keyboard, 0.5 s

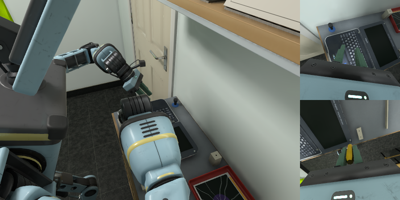R -46 523 339, 0 100 1, 23 1 -97, 19. L -27 517 642, 62 77 -12, -19 0 -98, 31. Base. Camera 663, -2 65 76, 100 3 0

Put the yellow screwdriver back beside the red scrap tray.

R> d59 r22 w10 q44 x19
